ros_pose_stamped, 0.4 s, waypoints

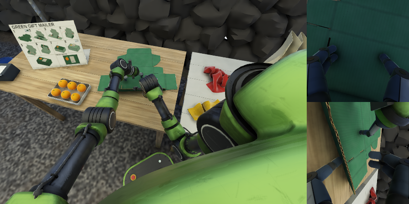R 562 -247 873, 73 -34 -59, 49 -33 81, 57, tips 0 -43 136, 12 30 131, -12 30 131. L 707 -199 821, 41 -8 -91, -31 -95 -5, 104, tips 0 63 145, 12 -58 146, -12 -58 146. Base. Head -29 60. Camera 88 -31 1545, 44 -24 -87, -48 -88 0
right_pose: {position: {x: 0.5616, y: -0.2473, z: 0.8726}, orientation: {x: 0.772, y: 0.444, z: 0.261, w: 0.373}}
right_gripper: {position: 0.0566}
right_thumb: {thumb_x: 0.0000, thumb_y: -0.0433, thumb_z: 0.1364}
right_index: {index_x: 0.0115, index_y: 0.0304, index_z: 0.1306}
right_middle: {middle_x: -0.0115, middle_y: 0.0304, middle_z: 0.1305}
left_pose: {position: {x: 0.7065, y: -0.1992, z: 0.8214}, orientation: {x: 0.965, y: -0.156, z: 0.212, w: 0.009}}
left_gripper: {position: 0.1039}
left_thumb: {thumb_x: 0.0000, thumb_y: 0.0630, thumb_z: 0.1452}
left_index: {index_x: 0.0115, index_y: -0.0584, index_z: 0.1462}
left_middle: {middle_x: -0.0115, middle_y: -0.0576, middle_z: 0.1465}
base: {forward: 0.0000, left: 0.0000, turn_left: 0.000}
head: {pan: -0.500, tilt: 1.052}

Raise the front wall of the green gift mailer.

right_pose: {position: {x: 0.5660, y: -0.2505, z: 0.8746}, orientation: {x: 0.771, y: 0.442, z: 0.263, w: 0.376}}
right_gripper: {position: 0.0393}
right_thumb: {thumb_x: 0.0000, thumb_y: -0.0309, thumb_z: 0.1355}
right_index: {index_x: 0.0115, index_y: 0.0302, index_z: 0.1307}
right_middle: {middle_x: -0.0115, middle_y: 0.0304, middle_z: 0.1310}
left_pose: {position: {x: 0.7016, y: -0.1960, z: 0.8036}, orientation: {x: 0.964, y: -0.164, z: 0.207, w: -0.015}}
left_gripper: {position: 0.1030}
left_thumb: {thumb_x: 0.0000, thumb_y: 0.0611, thumb_z: 0.1459}
left_index: {index_x: 0.0115, index_y: -0.0585, index_z: 0.1461}
left_middle: {middle_x: -0.0115, middle_y: -0.0582, middle_z: 0.1466}
base: {forward: 0.0000, left: 0.0001, turn_left: 0.001}
